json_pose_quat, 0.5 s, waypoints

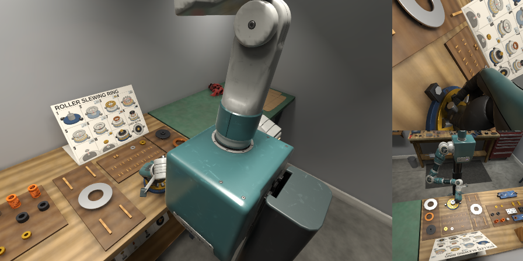R 406 -88 41, 5 -33 -94, 99 16 0, 2, tips 15 34 124, 16 59 126, 7 44 68, -10 42 60, -21 40 55. Base. Camera -78 294 757, 49 -66 -57, -75 -65 11
{"arm": {"position": [0.406, -0.088, 0.041], "rotation": [0.128, 0.641, 0.749, -0.108], "gripper": 0.002, "thumb": [0.015, 0.034, 0.124], "index": [0.016, 0.059, 0.126], "middle": [0.007, 0.044, 0.068], "ring": [-0.010, 0.042, 0.060], "little": [-0.021, 0.040, 0.055]}, "base": [0.000, 0.000, 0.000]}

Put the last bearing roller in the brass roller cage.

{"arm": {"position": [0.407, -0.091, 0.038], "rotation": [0.160, 0.636, 0.743, -0.134], "gripper": 0.000, "thumb": [0.016, 0.039, 0.123], "index": [0.017, 0.054, 0.124]}}
